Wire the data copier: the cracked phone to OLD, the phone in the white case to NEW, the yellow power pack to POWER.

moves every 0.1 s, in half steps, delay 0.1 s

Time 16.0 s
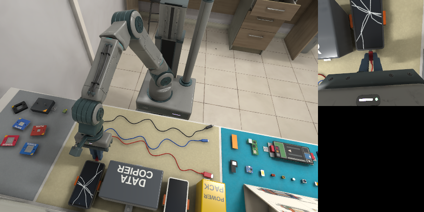C555 R452666303495596473402500518011e478592402

R494498467
hold
hold
R498498488494500501500
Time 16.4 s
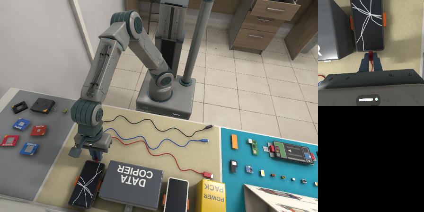C555 R452666303496596473402500518011e477592401

R501498502498500501500
R503498505
R502498504
R502498504500500500500
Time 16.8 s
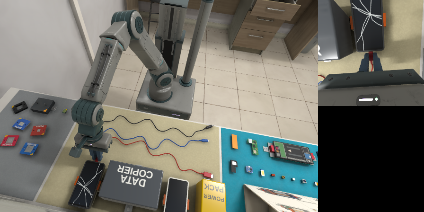C555 R452666303495596472402500518011e479591402

hold
R500500500500500500500 B500500500
hold
hold
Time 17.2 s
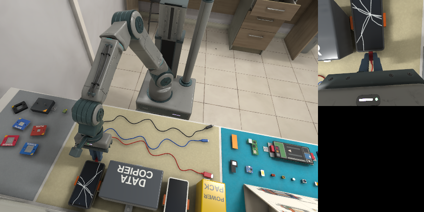C555 R452666303495596473402500518011e479591402

hold
R500500500500500500518
hold
hold
hold
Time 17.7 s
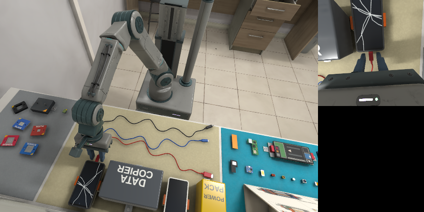C555 R452666303495596473402500518029e479591402

R501498502
R508486507500496500500
R521468514498492501500
R553462515494482501500
R587466510489470501500
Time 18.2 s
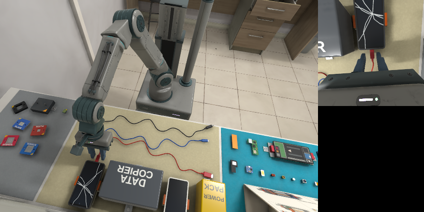C555 R455662304496596472401500514029e483588406

R609478500487464500500
R618486496486462499500
R622494491487462498500e533488519
R623496488487462498500
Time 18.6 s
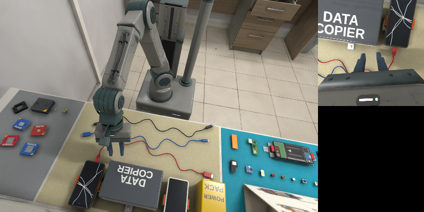C555 R477658304504593463401500489029e493584411

R622498487488462495500
R622500487488462495500
R622500487488464495500
R624502486488464495500
